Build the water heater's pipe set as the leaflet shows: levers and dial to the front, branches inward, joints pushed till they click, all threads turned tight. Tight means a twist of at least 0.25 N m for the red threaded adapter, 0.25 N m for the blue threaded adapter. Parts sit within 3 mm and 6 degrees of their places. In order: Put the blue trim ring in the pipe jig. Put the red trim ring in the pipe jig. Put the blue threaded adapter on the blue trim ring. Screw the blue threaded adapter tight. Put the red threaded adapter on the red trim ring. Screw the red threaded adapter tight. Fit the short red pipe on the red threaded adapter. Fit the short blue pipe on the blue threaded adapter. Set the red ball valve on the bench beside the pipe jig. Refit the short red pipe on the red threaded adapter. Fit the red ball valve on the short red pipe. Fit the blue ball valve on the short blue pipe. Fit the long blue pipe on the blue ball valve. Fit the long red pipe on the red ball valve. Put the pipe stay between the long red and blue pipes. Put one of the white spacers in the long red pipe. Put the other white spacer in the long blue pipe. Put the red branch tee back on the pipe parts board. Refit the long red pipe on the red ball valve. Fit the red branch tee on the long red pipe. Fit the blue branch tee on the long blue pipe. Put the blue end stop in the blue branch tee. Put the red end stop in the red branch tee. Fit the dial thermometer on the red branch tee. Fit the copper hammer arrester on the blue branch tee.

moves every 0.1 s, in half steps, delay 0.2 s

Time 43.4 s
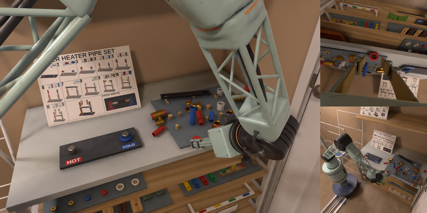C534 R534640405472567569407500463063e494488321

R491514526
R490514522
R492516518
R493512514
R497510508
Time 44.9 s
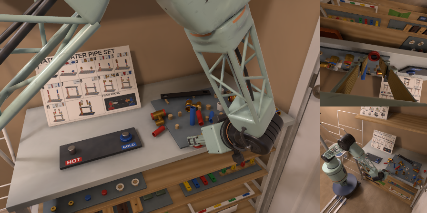C534 R531645413472567569407500463046e494491328

hold
R500484500
R497466503500498500500
R482452513500490500500
R464452529500478500500
R443454547500460500500
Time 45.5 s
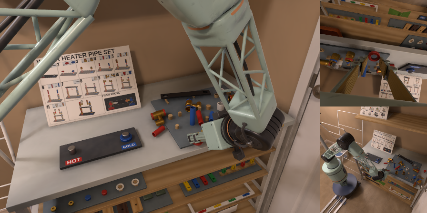C534 R530639414471567568408500460046e491488327

R428458557501444502500
R417468563500436503500
R415474563501432504500
R413480567501432504500
R413488567501434504500
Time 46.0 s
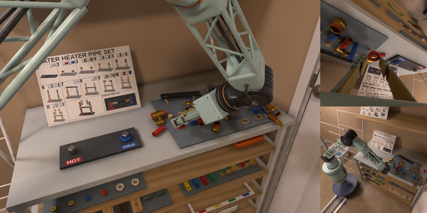C534 R511629428444568547436500423046e486491343

R408496568501434504500
R410504567502434506500
R410512567501434504500
R413522565501436504500
R419536562501438504500
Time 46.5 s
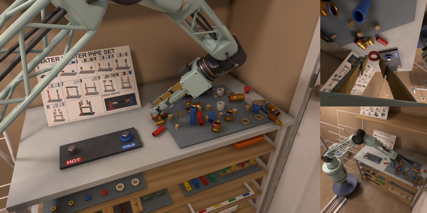C534 R489628445427568506491499400046e478507371

R429550553501442504500
R448560537500456503500
R466562524500472503500
R484552512501486502500
R493538504
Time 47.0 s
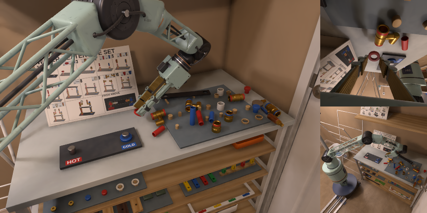C534 R473639457431567473535499406046e468530395

R500516500503500500500
R500506500
R500500500
hold
R500498500
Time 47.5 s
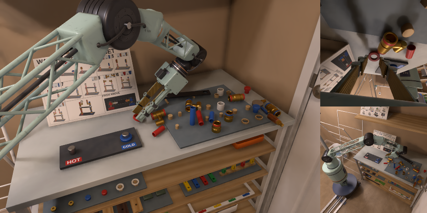C534 R472644458431567473537500407046e468534397

R500484500
R497468497
R485456486500502497500
R469454474500504494500
R455458460502506490500
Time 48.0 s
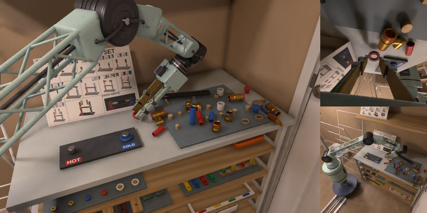C534 R471639457431567473537500407046e467528395

R445462452502506487500
R437466446503506485500
R432468440501508483500
R427472436501508483500
R423476432503508482500
